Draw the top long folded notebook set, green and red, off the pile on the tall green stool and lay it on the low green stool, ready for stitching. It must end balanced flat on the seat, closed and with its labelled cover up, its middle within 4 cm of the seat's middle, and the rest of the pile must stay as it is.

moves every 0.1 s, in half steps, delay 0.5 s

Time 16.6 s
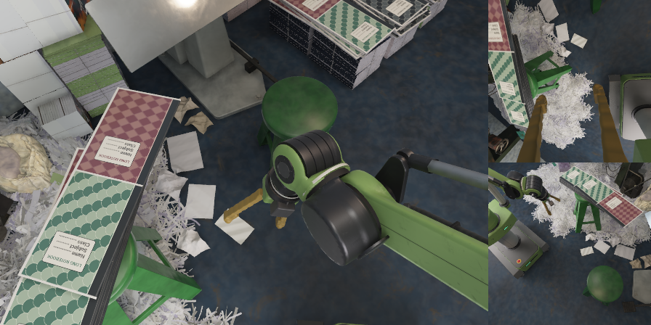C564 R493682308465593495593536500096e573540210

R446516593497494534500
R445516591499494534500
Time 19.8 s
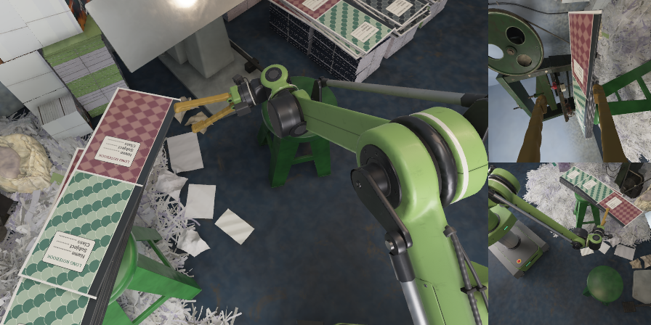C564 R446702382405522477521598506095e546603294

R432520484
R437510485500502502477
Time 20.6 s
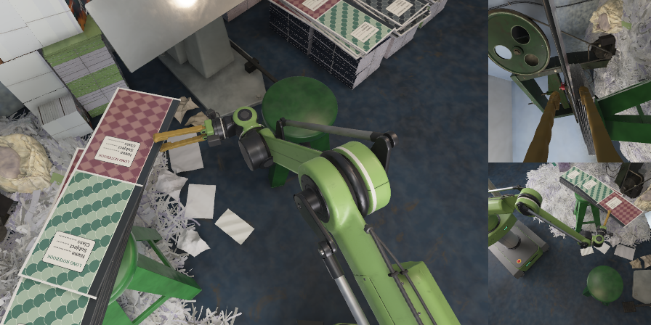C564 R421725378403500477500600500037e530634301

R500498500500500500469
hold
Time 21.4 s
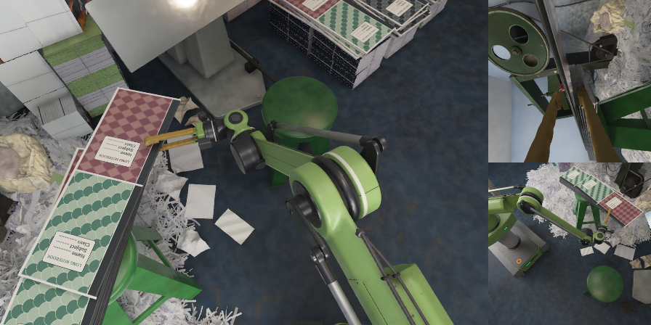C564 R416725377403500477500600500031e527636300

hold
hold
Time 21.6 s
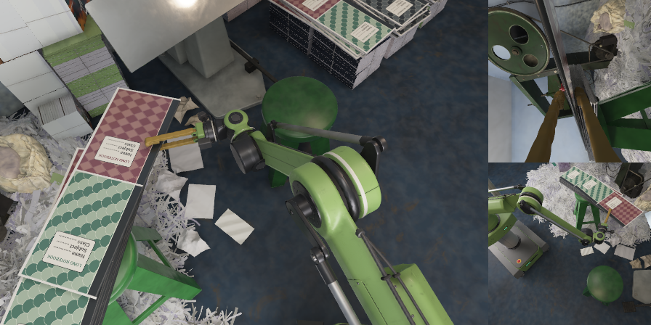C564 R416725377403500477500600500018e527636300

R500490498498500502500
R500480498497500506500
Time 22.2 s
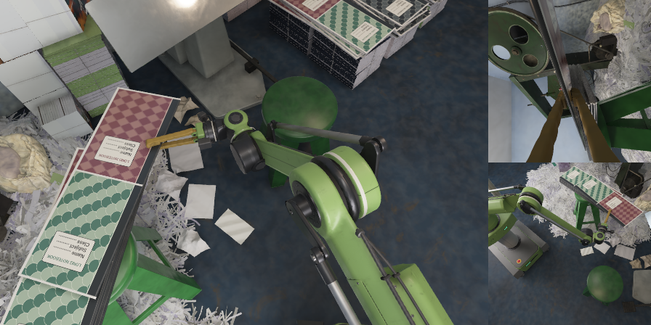C564 R416725377403500477500600500005e527635300

R500478500491502513500
hold
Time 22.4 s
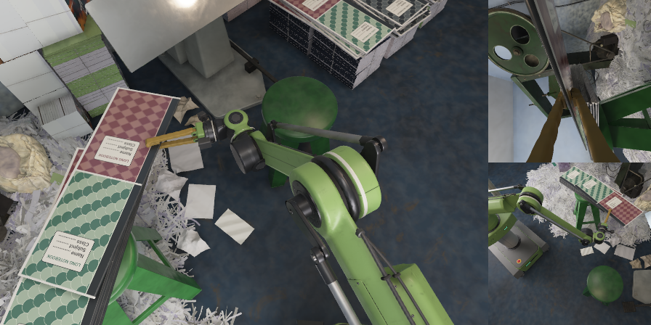C564 R416723377403497477498600498005e527635300

hold
hold
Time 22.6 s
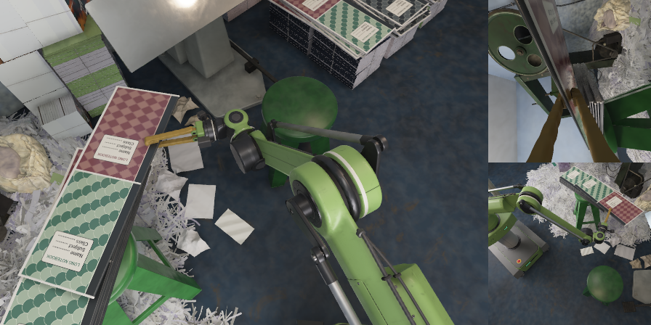C564 R416720377403495476496600497005e528634299

R500494500494500504500
hold
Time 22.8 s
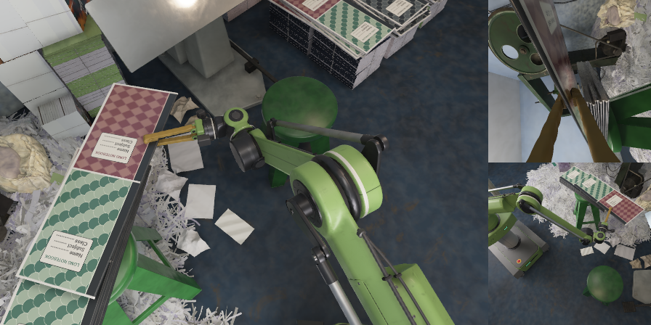C564 R416718377403492477493600495005e527634299

hold
R520496494
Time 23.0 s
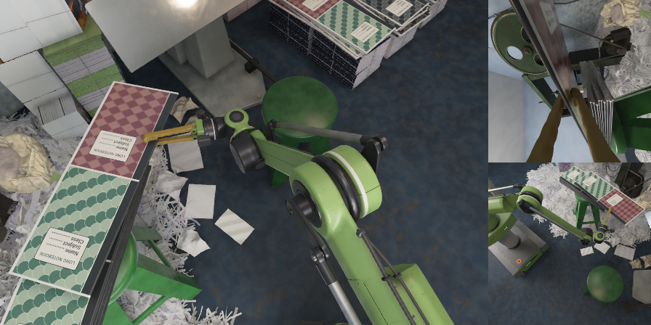C564 R416717377403490477491599494005e527634299

R545496490
R573494486
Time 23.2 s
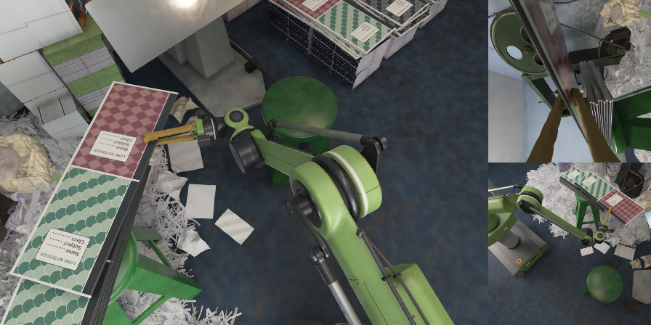C564 R416717377403490477491599494005e527635299

R593494484
R605494485496504504500
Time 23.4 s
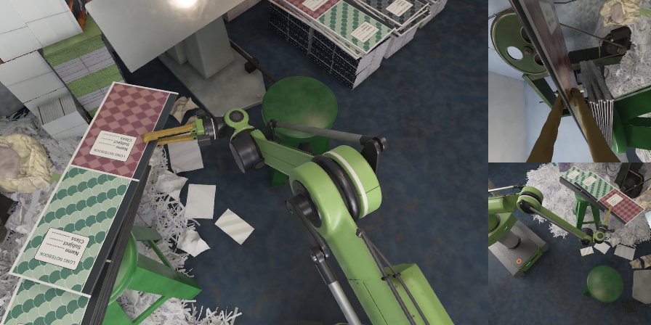C564 R416717377403490477491599493005e527635299

R610496491496508504500
R612494501496512504500
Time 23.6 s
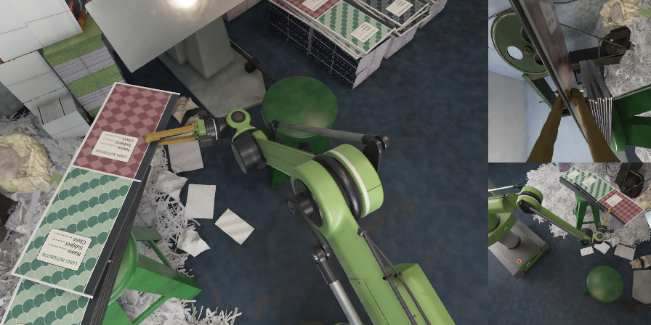C564 R419718376403490477491599493005e528634300

R612496515496516504500
R607496531496520504500
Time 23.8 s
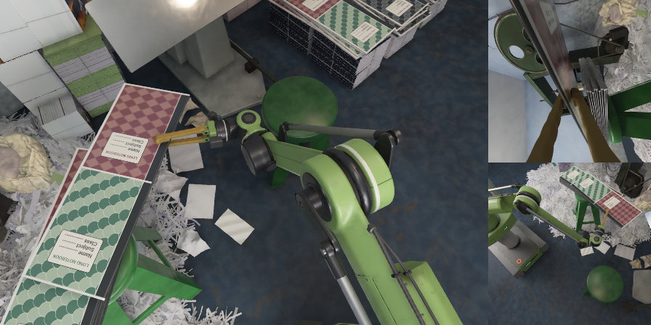C564 R427718375403490477491599493005e531631300

R604496543496526504500
R599494554496528504500
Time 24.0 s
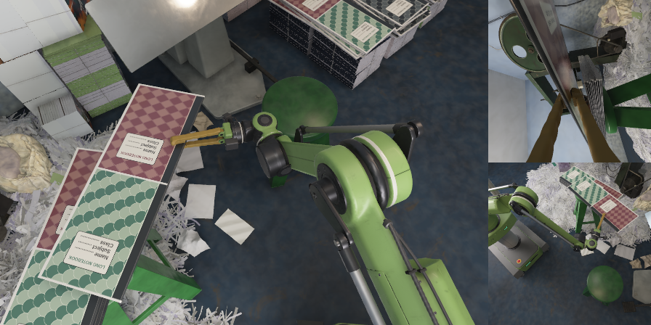C564 R439718374403490479491599493005e537627302

R596494562496530504500
R592496568496532504500
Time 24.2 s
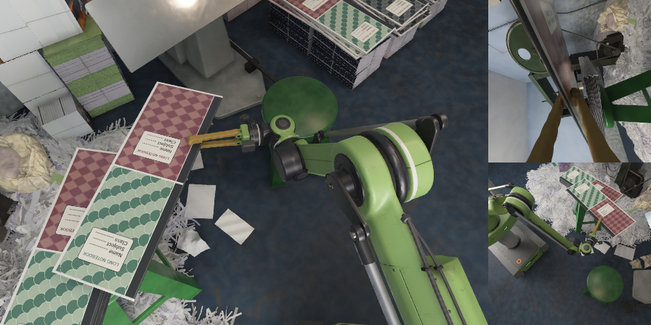C564 R454718375402490486491599494005e546621303

R592494568498532504500
R592494566499532506500
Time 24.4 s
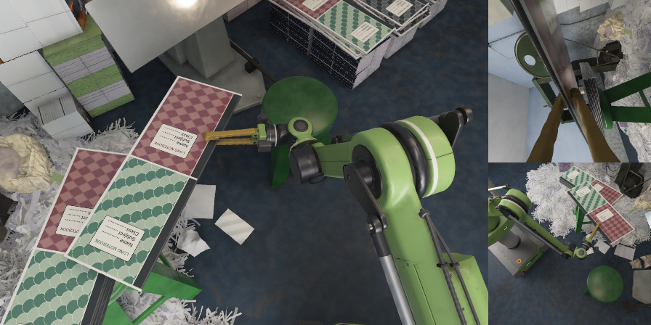C564 R465718380401490496490599495005e552619304

R596494564499532506500
R598496562499532506500
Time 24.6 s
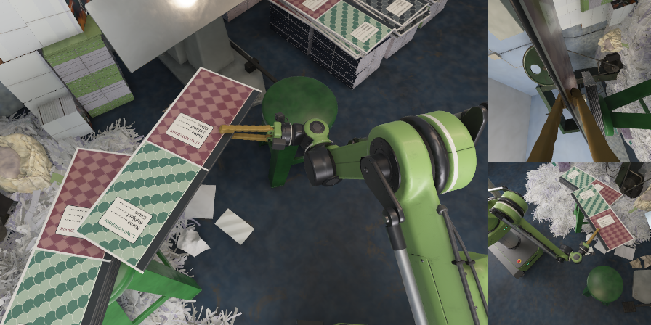C564 R473718385401490504490599495005e555618305

R599498558498532504500
R603506554498532504500
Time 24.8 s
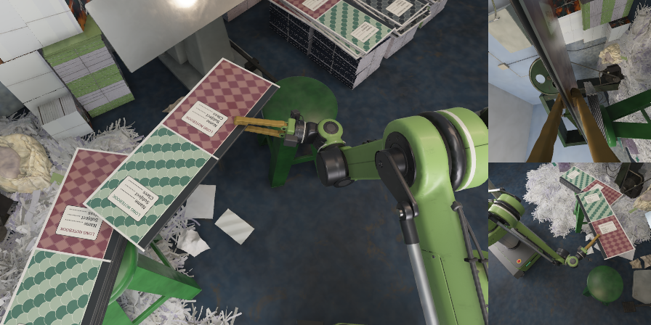C564 R483718392402490517490599496005e561617306

R602514548498530504500
R600524544498528504500
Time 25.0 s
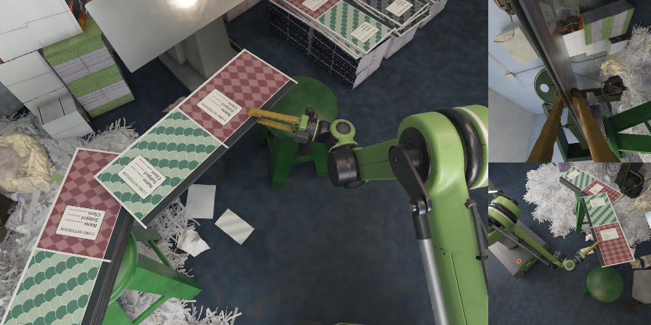C564 R493718399405490529489599498005e565616306

R600532540498528502500
R599542534498528502500
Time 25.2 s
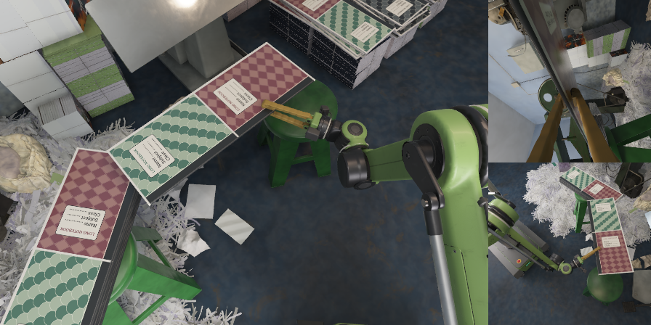C564 R504718406409490540489599499005e570615306

R595550530496526502500
R590560524496524500500
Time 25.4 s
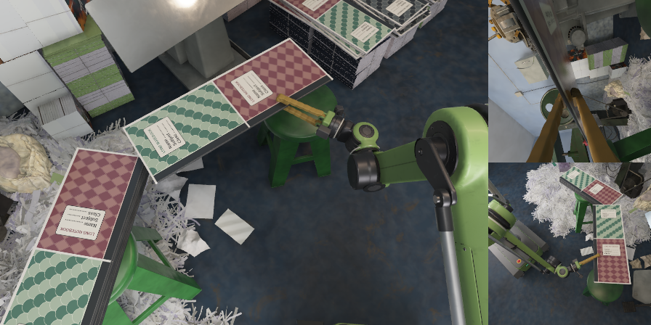C564 R515719411414491551490599500005e575614307

R588564521498522500500
R588568519498522500500
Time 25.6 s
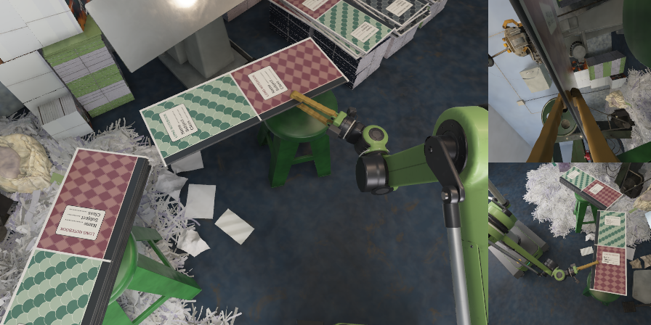C564 R528724417422493562491600500005e581617308

R588568517498522500500
R577568512498520500500
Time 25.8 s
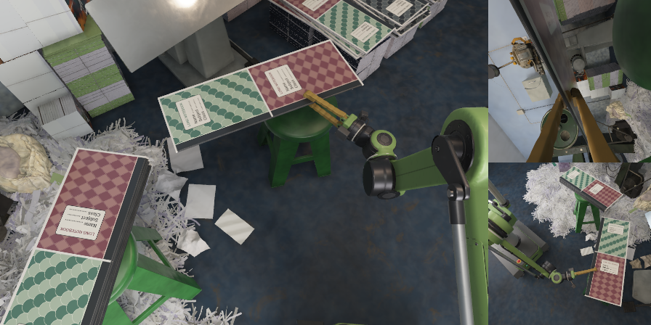C564 R536728420427494568492600500005e583618309

R567568508496516500500
R539564505496508500500
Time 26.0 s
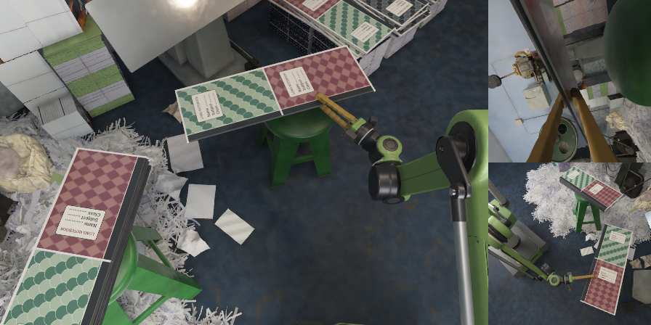C564 R546735422433497575494600499005e587622310

R516556501498502498500
R502546500498500498500
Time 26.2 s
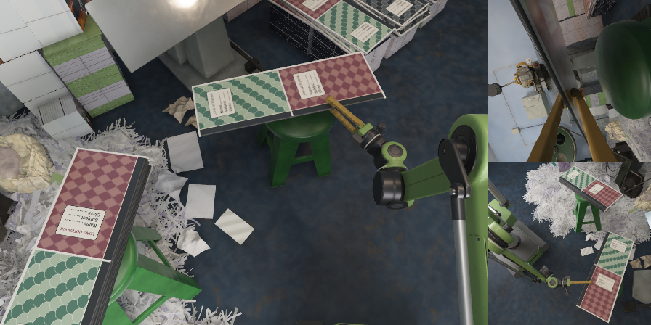C564 R558744425442499581496600498005e592630312

R500536500496500498500
R500528500494500499500
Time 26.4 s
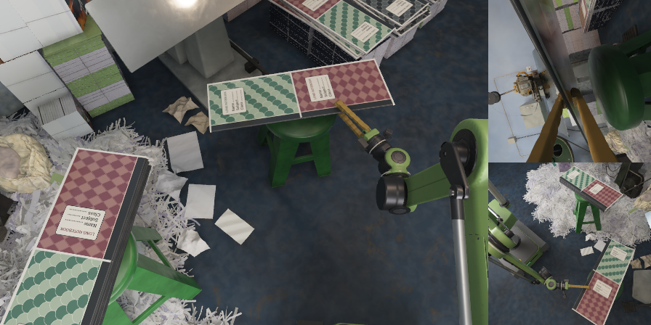C564 R564750426447501585497600497005e593633313

R500524498492500497500
R500512498
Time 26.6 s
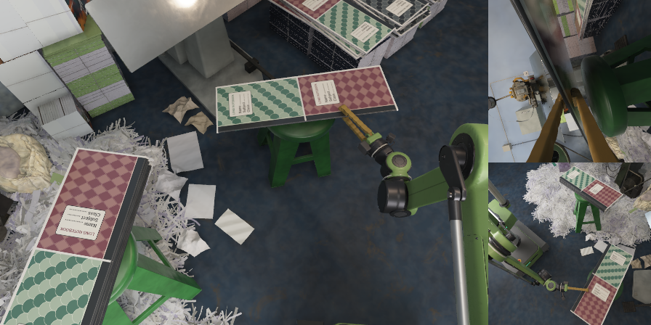C564 R567759426448505585500600494005e596641314

R500504500498500498500
R500498500
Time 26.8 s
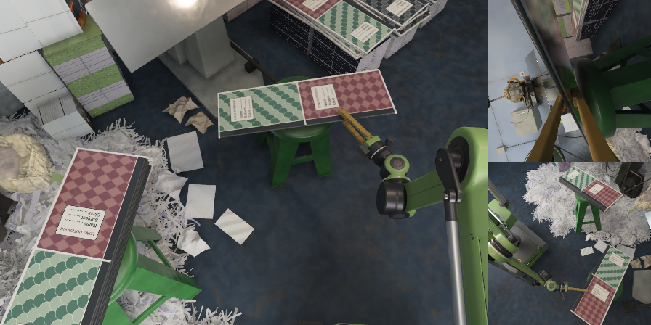C564 R567762426449506586501600493005e596642315

hold
R498496498504500498540
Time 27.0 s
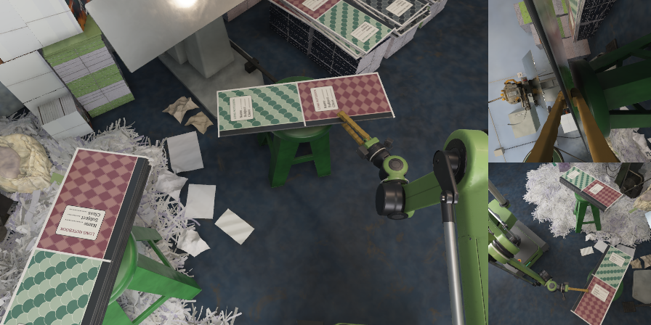C564 R567766426449509585502600491005e596645315

R498498500502500496540
R500500500500500498540
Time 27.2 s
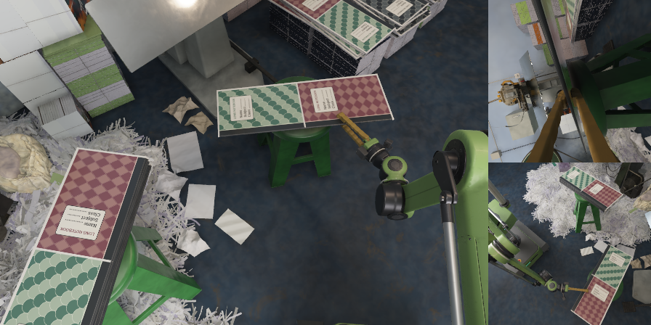C564 R567767426449510585502599489005e596645315

R500502500498500498540
R500504498498500498540
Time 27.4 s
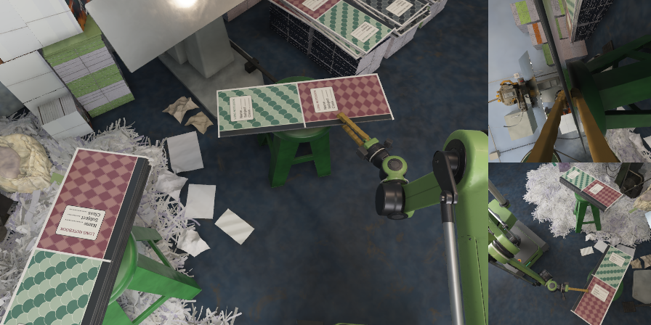C564 R567767426449511585503599489005e596645315

R500504498498500498540
R500506498498500498533
